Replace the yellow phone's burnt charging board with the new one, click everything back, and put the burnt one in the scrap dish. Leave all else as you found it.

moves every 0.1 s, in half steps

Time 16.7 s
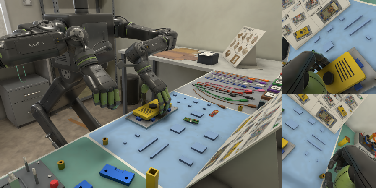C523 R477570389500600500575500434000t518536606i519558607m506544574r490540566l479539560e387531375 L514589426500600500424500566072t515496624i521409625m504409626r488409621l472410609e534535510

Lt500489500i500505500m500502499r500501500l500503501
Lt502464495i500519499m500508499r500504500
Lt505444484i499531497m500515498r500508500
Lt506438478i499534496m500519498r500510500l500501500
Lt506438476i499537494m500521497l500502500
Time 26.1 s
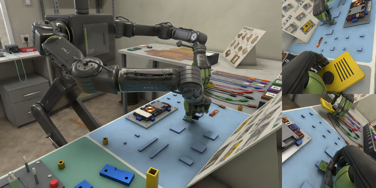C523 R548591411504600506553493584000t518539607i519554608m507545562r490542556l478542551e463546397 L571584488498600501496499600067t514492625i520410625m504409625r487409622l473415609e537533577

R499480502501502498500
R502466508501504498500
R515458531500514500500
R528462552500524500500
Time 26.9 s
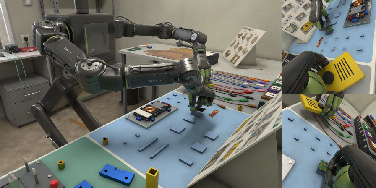C523 R557592426505600506571492570000t518539607i519554608m507545562r490543556l478542551e464547399 L571584488498600501496499600067t514492625i520410625m504409625r487409622l473415609e537533577

R497530501
R498514499 L497496498
R497506501
hold
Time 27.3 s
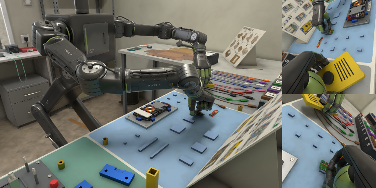C523 R557595426505600506571492570000t518539606i519555608m507545562r490543556l478542551e464550400 L570584488498600501496499600067t514492625i520410625m504409625r487409622l473415609e537533576

hold
R497500498
Rt500505498i501495497
Rt500502499i500498499
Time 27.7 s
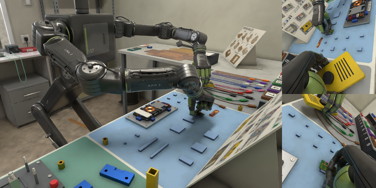C523 R557595426505600506571492570000t518539606i519555608m507545562r490543556l478542551e464550400 L571584488498600501496499600067t514492625i520410625m504409625r487409622l473415609e537533576

Rt500499500i500501500
Rt500498500i500502500
R497498498
hold
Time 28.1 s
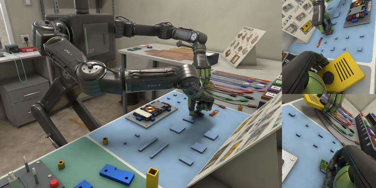C523 R557595425505600506571492570000t518537606i519556607m507545562r490543556l478542551e464550400 L571584488498600501496499600067t514492625i520410625m504409625r487409622l473415609e537533576

hold
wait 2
R497490501
R497484501i499501501
R498486499
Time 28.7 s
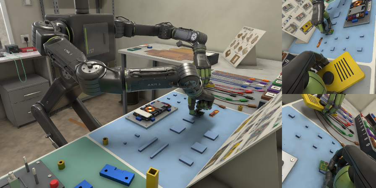C523 R557594426505600506571492570000t517537606i519557608m507545562r490543556l478542551e464549400 L571584488498600501496499600067t514492625i520410625m504409625r487409622l473415609e537533576

Ri500501500m500500501
Rm500499505r500499502l500499501
Rm500498507r500498506l501498505
R497494501500502500500t500494500i499506500m500498508r500498504l500498504
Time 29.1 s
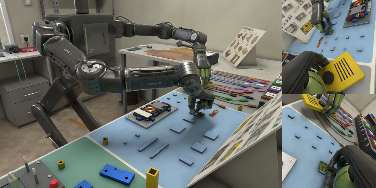C523 R557593425505600506571492570000t517537606i518558608m507544567r490542558l478541553e464549400 L571584488498600501496499600067t514492625i520410625m504409625r487409622l473415609e537533576

R493480501500506500500t499483501i498517500m500500506r500497504l501498505
R488464500500510500500t497480502i497520500r500499505l500499504
R477460503500520500500t498485502i498514500m500501502l501500504
R469466506499532502500t499493500m500500502r500501503l500500502
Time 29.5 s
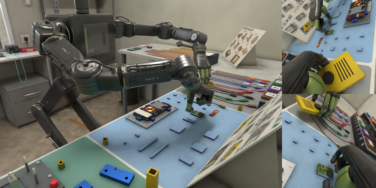C523 R555587426506600505577493564028t515517608i516577608m507544573r490540564l479539558e461547396 L571584488498600501496499600067t514492625i520410625m504409625r487409622l473415609e537533576

R465476506499538502500
R464484507502538501500r500500501
R464492507502538501500
R464496507501540503500
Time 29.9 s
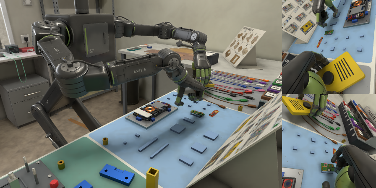C523 R547584427506600503591493540031t515515608i516579608m507543574r490540566l478539559e452546389 L570584488498600501496499600067t514492625i520410625m504409625r487409622l473415609e537533576

R467496507501540503500e479492484
R467496507501540503500
R464498507501538503500
R464500507501538503500
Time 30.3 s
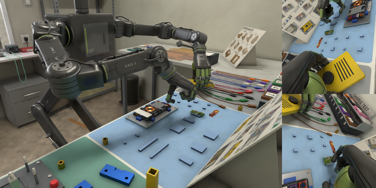C523 R540584429505600502599495512031t515515608i516579608m507543574r490540566l478539559e448546386 L571584488498600501496499600067t514492625i520410625m504409625r487409622l473415609e537532576

R465498506501538503500
R465498506501540503500
R464498507501540503500
R466498508499538502500
